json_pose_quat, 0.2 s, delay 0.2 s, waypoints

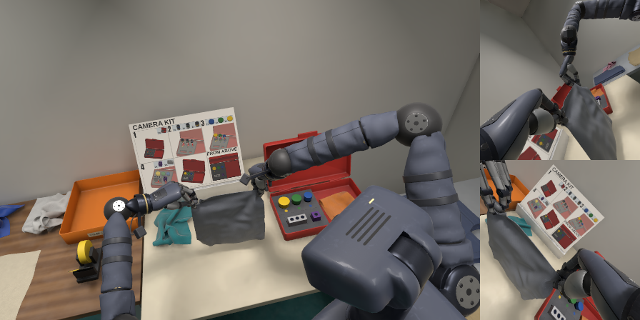R 554 -33 256, 0 1 -100, 100 7 0, 0, tips 15 41 124, 21 52 126, 6 46 125, -13 47 122, -28 49 110. L 594 176 259, 7 -61 -79, -9 78 -61, 0, tips 15 -59 119, 22 -45 124, 6 -52 127, -13 -47 122, -28 -49 109. Base. Camera -77 249 977, 72 -26 -64, -39 -92 -7
{"right": {"position": [0.554, -0.033, 0.256], "rotation": [0.002, -0.682, -0.731, -0.003], "gripper": 0.000, "thumb": [0.015, 0.041, 0.124], "index": [0.021, 0.052, 0.126], "middle": [0.006, 0.046, 0.125], "ring": [-0.013, 0.047, 0.122], "little": [-0.028, 0.049, 0.110]}, "left": {"position": [0.594, 0.176, 0.259], "rotation": [0.020, -0.055, 0.944, -0.324], "gripper": 0.000, "thumb": [0.015, -0.059, 0.119], "index": [0.022, -0.045, 0.124], "middle": [0.006, -0.052, 0.127], "ring": [-0.013, -0.047, 0.122], "little": [-0.028, -0.049, 0.109]}, "base": [0.000, 0.000, 0.000]}

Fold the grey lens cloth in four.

{"right": {"position": [0.544, -0.033, 0.240], "thumb": [0.020, 0.076, 0.106], "index": [0.019, 0.030, 0.116], "middle": [0.005, 0.037, 0.119]}, "left": {"position": [0.585, 0.176, 0.243], "rotation": [0.019, -0.055, 0.944, -0.324], "thumb": [0.019, -0.077, 0.108], "index": [0.019, -0.031, 0.116], "middle": [0.005, -0.039, 0.120], "ring": [-0.013, -0.048, 0.122]}}
